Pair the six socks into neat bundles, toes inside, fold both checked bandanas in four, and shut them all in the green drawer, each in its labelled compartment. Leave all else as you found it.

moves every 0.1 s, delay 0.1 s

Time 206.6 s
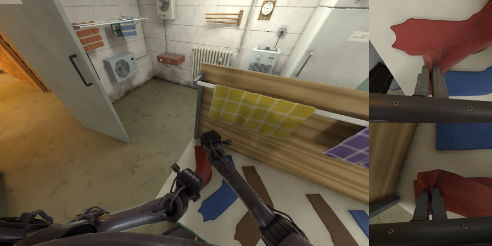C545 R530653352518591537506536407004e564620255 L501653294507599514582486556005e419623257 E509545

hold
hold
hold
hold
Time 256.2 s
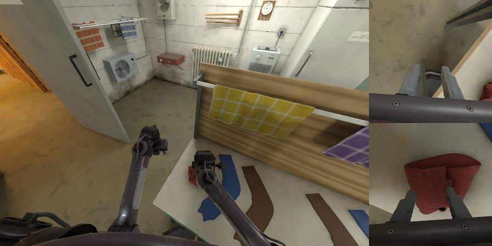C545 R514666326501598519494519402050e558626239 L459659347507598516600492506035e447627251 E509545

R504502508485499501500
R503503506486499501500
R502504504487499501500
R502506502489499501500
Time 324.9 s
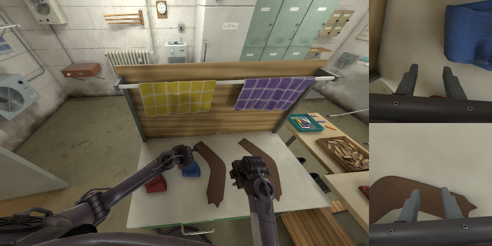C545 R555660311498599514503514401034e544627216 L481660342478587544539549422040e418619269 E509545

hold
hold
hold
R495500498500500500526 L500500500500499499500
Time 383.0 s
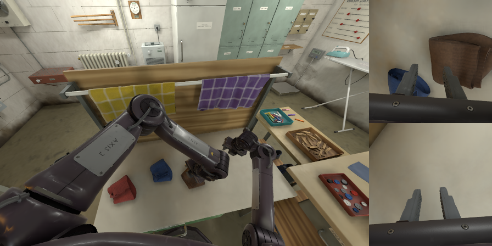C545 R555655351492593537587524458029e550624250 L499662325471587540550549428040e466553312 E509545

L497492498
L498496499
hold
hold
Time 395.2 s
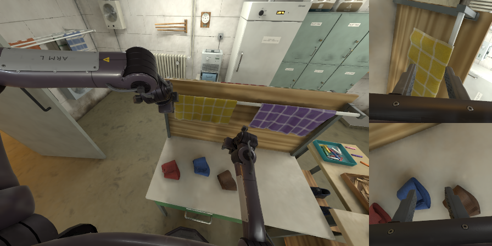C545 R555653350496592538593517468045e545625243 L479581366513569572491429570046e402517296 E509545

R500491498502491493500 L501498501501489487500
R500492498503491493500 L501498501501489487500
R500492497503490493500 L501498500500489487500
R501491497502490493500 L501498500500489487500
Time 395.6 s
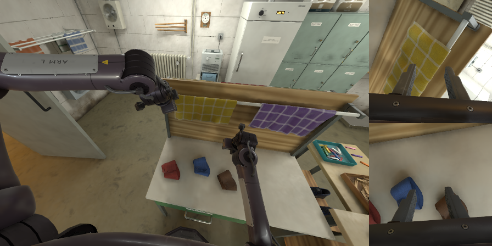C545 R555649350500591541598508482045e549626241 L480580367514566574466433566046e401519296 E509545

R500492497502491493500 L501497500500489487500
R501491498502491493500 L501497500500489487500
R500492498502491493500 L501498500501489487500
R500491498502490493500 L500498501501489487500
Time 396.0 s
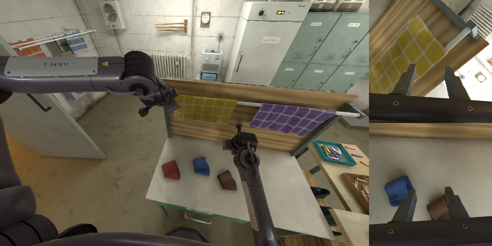C545 R555646349504589544600497497045e554626239 L480579368514563577442442558046e400521297 E509545

R500491498502490493500 L500497501500489487500
R500491498502491493500 L501497501500489487500
R500490498503491493500 L501498500501490487500
R500488498502491493500 L501498501501490486500
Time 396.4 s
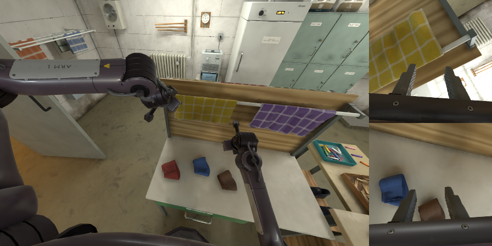C545 R555642349507587548598486511045e557626238 L480579369513559579423455546046e400522298 E509545

R500487499502491494500 L501498501500490486500e499503501
R499486500501492494500 L501498501500491486500
R499484500501492494500 L501498501500491485500
R499483501502492494500 L500498501500491485500
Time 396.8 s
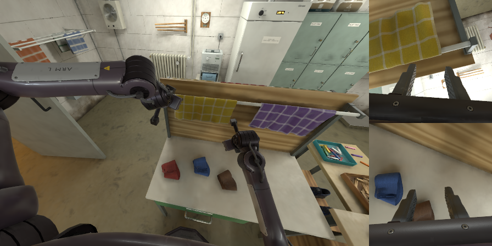C545 R555636349509585551594476523045e560626238 L480578370514556582410474534046e399524299 E509545

R499484501502492495500 L501498501500491486500
R499484500501492495500 L501498501500491486500
R500484500501492494500 L501498501500492485500
R499484501501491494500 L501498501500492485500
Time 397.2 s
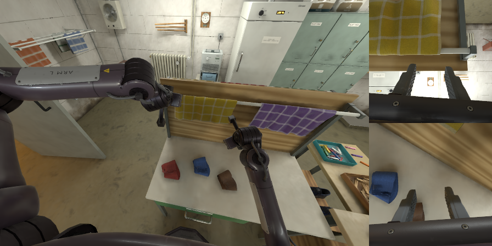C545 R555629350510583554588468534045e561625240 L481578371515553583402495520046e398526299 E509545

R499484500501492494500 L500498501500491485500e501503502
R499484500502492494500 L500498502500491486500
R499484500502492494500 L501498501500491486500
R499484501501492495500 L501498501500491485500
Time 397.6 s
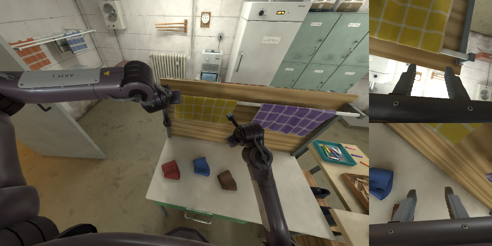C545 R554623350510581557580459544045e562625242 L481577373515550585402517507046e397528299 E509545

R499484501501492495500 L501498501500491485500
R499484501501492494500 L501498501500491486500
R499483501501492494500 L501498501500492486500
R500483501501492494500 L501498501500492485500
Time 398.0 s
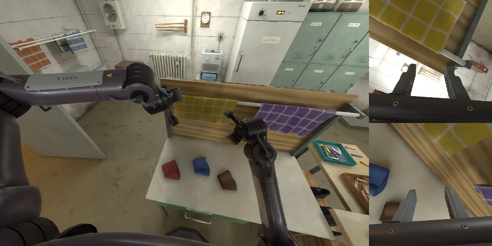C545 R553616351510579560570451553045e560624245 L481577374514546587408539494046e398531300 E509545

R499483501501492494500 L500498501500493484500
R499483502501492493500 L500498500500493484500
R499482503501493493500 L500498500500493485500e498504500
R500483503501493493500 L501498500500494485500
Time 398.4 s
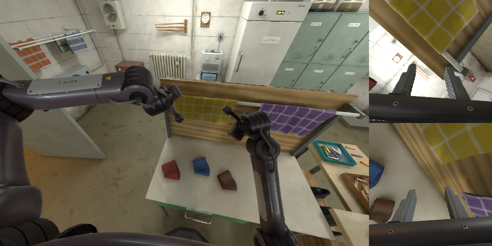C545 R553608353510578562557444560045e559623249 L481576375515543589421560484046e396534300 E509545

R500483504501492493500 L502498500500494484500
R500483503501493494500 L502498500500493484500
R499482503501493494500 L501498501500493484500
R499482503501492493500 L501498500500494484500
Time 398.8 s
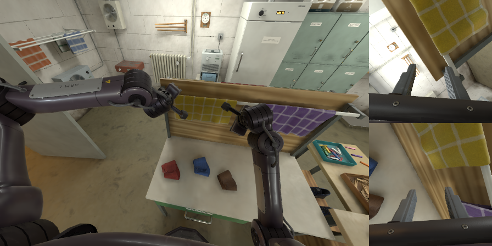C545 R553601355511576564545438565045e558622254 L481576376516539591440577477046e395537300 E509545

R500482503501492493500 L501498500500494484500
R500482503501493493500 L500498500500494485500
R500482503501493493500 L501498500500493485500e502504502
R500483503501493493500 L501498500500493484500
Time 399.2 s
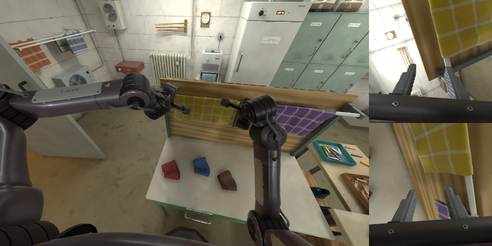C545 R552593357511574567530433568045e556619259 L481576377516535592463589472046e394540300 E509545

R500483503501493494500 L502498500500494484500
R499484503501493494500 L501498500500495486500
R499486502501494495500 L500498500500495488500
R500489500501496496500 L500499499499496491500
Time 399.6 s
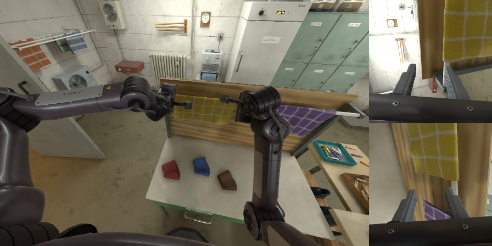C545 R552586359511572569516430570045e554617264 L481575377515532594486594470046e393543300 E509545

R500493500501497498500 L501499499500497494500
hold
R501498499 L502499498500500499500
R501499498500500499500
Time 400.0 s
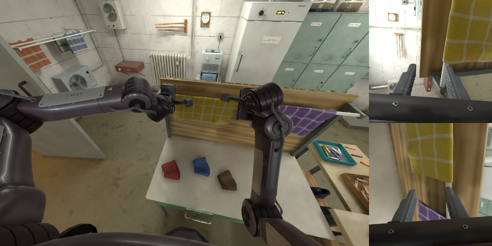C545 R552584359510571570511429570045e552616266 L481575378514531594495595470046e394544301 E509545

hold
R501500498500500500500
hold
R500499499
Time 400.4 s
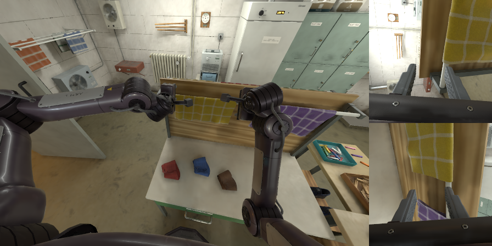C545 R552584359511571570511429570045e553616266 L482575378515531594495595469046e394544300 E509545

L502498498
hold
hold
hold
Le500509500
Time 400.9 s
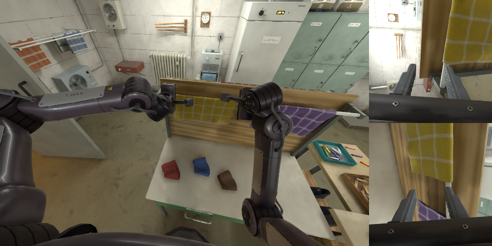C545 R552584359511571570511429570045e553616266 L482575378514531594495595469046e394544301 E509545

Le498524501
Le498534500
L500499498e499536499
Le501535497
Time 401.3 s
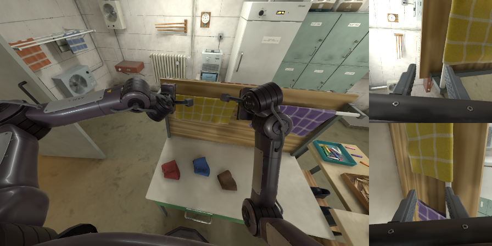C545 R552584359511571570511429570045e553616266 L482575378515531594495595469046e393553301 E509545

Le502534496
Le503533495
Le505533494
Le506532493
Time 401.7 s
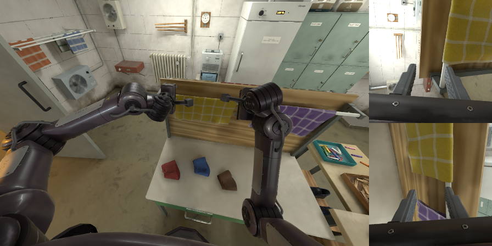C545 R552584359511571570511429570045e553616266 L482575377514531594495595469046e394569299 E509545

Le507531492
Le507529492
Le508527491
Le508525490
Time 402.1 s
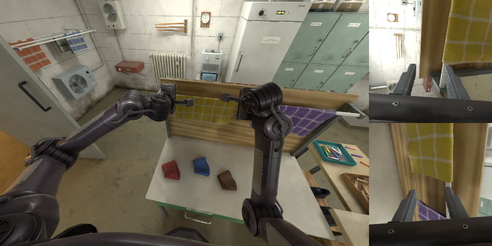C545 R552584359511571570511429570045e553616266 L482575377514531594495595469046e397583295 E509545

Le509523490
Le509521491
Le509519491
Le510518492
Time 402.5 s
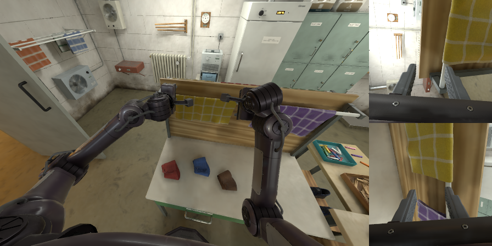C545 R552584359511571570511429570045e553616266 L482575377515532594495595469046e401595290 E509545

Le511516493
Le511515493
Le512513493
Le513513494
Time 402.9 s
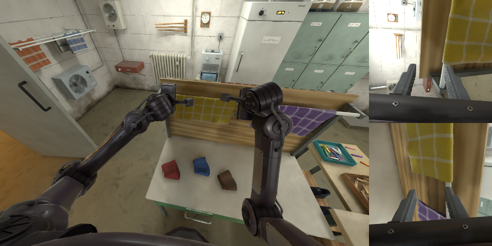C545 R552584359511571570511429570045e553616266 L482575377515531594495595469046e406603286 E509545

Le515513495
Le512509497
hold
hold
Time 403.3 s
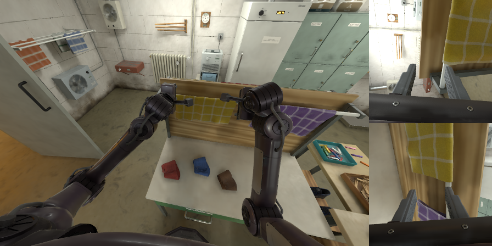C545 R552584359511571570511429570045e553616266 L482575377515531594495595469046e412608284 E509545

hold
R501499500499500500500 L500500500499500500500
R501499502498500500500 L500501502496500501500
R502500506497500501500 L501502505493500502500
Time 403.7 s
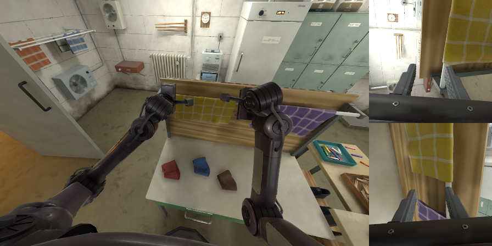C545 R552584360511571569511430570045e553615267 L482575378515532594495595469046e413608284 E509545

R503500509496500501500 L502503507490500502500
R503499511495500501500 L502505509487500502500
R502499513494500501500 L502505510486500502500
R502499513493500501500 L502505510485499502500
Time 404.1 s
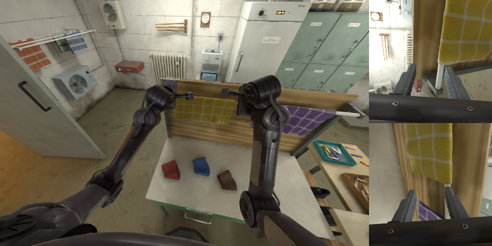C545 R552584364510575565512434575045e551612272 L482577381514546588492589455046e429613285 E509545

R503499513493500501500 L502505510485499503500
R502498513494500501500 L501505509485500503500
R502498513494500501500 L501504509485500502500
R502498513494500501500 L502504509485500502500
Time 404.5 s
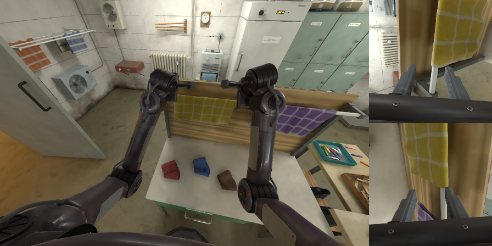C545 R553584369509581557512442580045e550605279 L483579386511563577490578438046e444609291 E509545

R502499513494500501500 L501504509485500503500
R503499513493500501500 L501504509485500503500
R503499513493500501500 L501504508485500502500
R502498512495500501500 L501503507487500502500
